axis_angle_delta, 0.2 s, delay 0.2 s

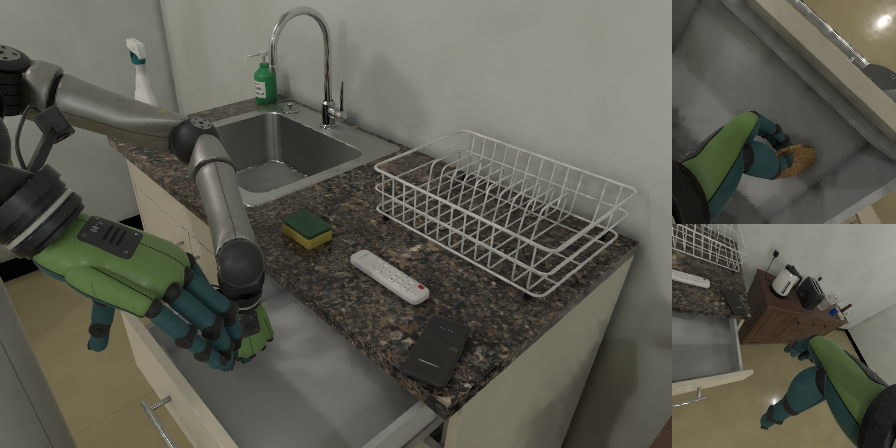R 536 -310 409, 0 0 -100, 100 9 0, 96, tips 15 -12 123, 21 106 124, 4 106 125, -13 107 122, -28 104 102. L 469 33 56, -42 57 -71, -41 58 71, 2, tips 15 -39 124, 23 -56 125, 6 -56 125, -10 -43 56, -22 -41 51. Camera 715 -627 738, -7 84 -53, 100 8 0

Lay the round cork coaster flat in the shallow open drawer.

right position: 0.0 0.0 0.0
left position: 0.5 -0.6 -2.0; rotation: -0.31 -0.86 -0.40 0.2; gripper: 0.4; thumb: 0.0 0.1 0.0; index: 0.0 -0.1 0.0; middle: 0.0 -0.1 0.0; ring: 0.0 0.1 0.0; little: 0.0 0.0 0.0
